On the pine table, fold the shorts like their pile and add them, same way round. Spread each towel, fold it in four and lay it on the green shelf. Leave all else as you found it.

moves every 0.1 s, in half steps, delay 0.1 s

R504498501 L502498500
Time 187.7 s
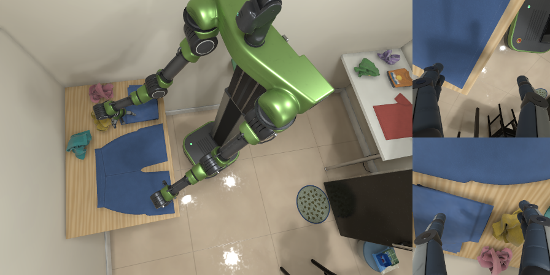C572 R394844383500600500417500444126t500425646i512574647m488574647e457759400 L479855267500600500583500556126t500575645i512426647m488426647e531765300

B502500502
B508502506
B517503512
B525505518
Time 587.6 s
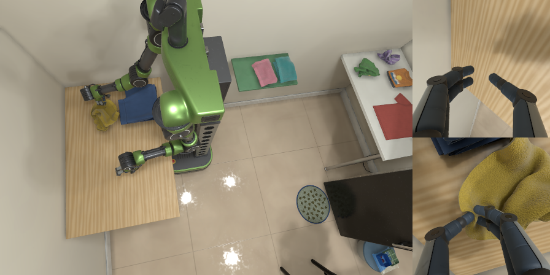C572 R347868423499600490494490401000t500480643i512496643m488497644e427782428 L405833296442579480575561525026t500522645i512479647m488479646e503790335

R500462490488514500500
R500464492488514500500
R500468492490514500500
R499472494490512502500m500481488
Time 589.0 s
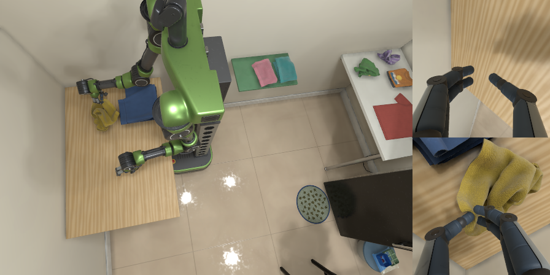C572 R346858420495598479481479404000t500480643i512495643m488497644e429784430 L405833296442579480575561525026t500522645i512479647m488479646e503790335

R493452485479518508500
R492444483473520510500
R492440481471522510500
R492436479469522510500
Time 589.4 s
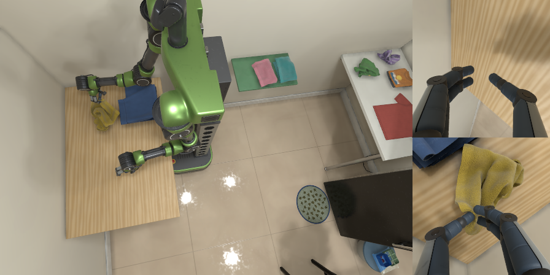C572 R345851418489595469473467409000t500481643i512495643m488497644e431785431 L405833296442579480575561525026t500522645i512479647m488479646e503790335

R493432475469524510500
R493428475467524511500
R494424473468526513500
R494422471468524513500
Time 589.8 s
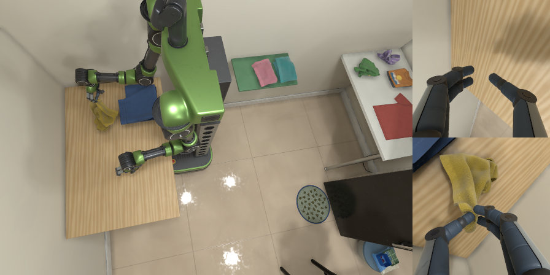C572 R343840413478587456464451420000t500481642i512495643m488497644e434786433 L405833296442579480575561525026t500522645i512479647m488479646e503790335

R496418468470524514500
R496414468471522516500
R495410466473522518500m500480488
R497410464473520520500
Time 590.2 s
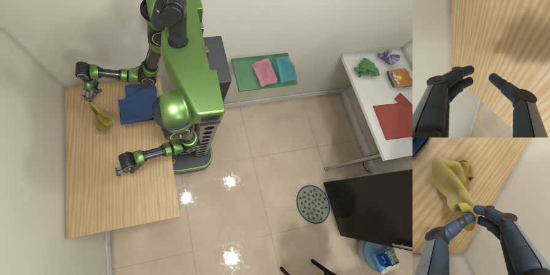C572 R341827408465577446459436435000t500481642i512495643m488497644e438787434 L405833296442579480575561525026t500522645i512479647m488479646e503790335

R498406462473520520500
R498406460473520520500i500482489
R499406457473520520500
R501406455473520520500m500480487
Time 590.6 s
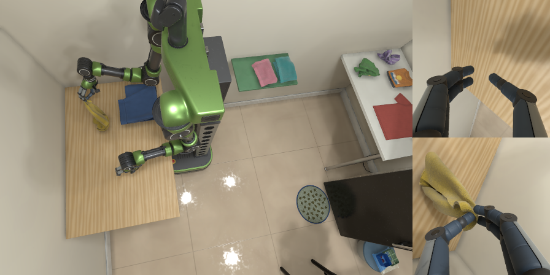C572 R340814403453566442460425447000t500481642i512495643m488497645e442789434 L405833296442579480575561525026t500522645i512479647m488479646e503790335

R503408454475520519500t500525488
R506412452477518519500
R506416452481514518500
R508418447483512518500
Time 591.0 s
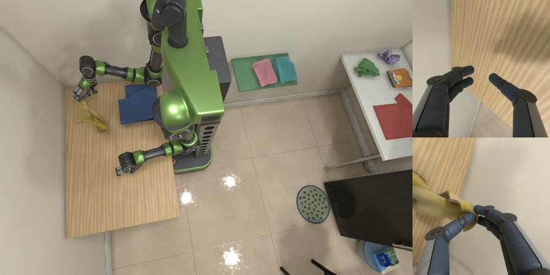C572 R340799395440552440463415462000t500481642i512495644m488497645e445789433 L405833296442579480575561525026t500522645i512479647m488479646e503790335

R508420447485510515500
R509422443485510515500
R509424443487510515500
R509428443487508515500
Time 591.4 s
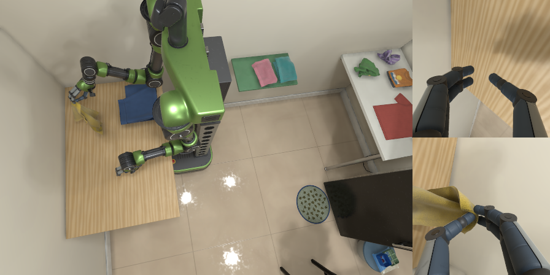C572 R341784386431540440470408473000t500481642i512496644m488497645e446790432 L405833296442579480575561525026t500522645i512479647m488479646e503790335

R511430443489508515500
R511434443489508515500
R511436443488508513500
R511440445488508513500
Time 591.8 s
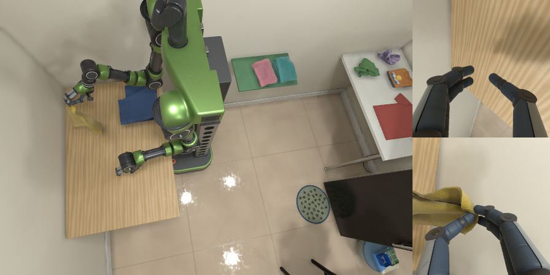C572 R342775377426532441475405479000t500481642i512496644m488497645e446789429 L405833296442579480575561525026t500522645i512479647m488479646e503790335

R512444447488506513500
R512450451490506512500
R511464465
R508480480495502505500
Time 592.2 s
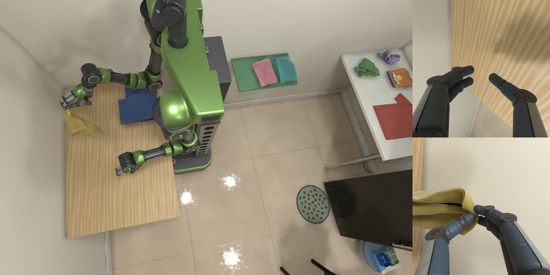C572 R343765368421523443482403487000t500482642i512496644m488497645e445789426 L405833296442579480575561525026t500522645i512479647m488479646e503790335

Ri500481488
hold
R502498502
hold
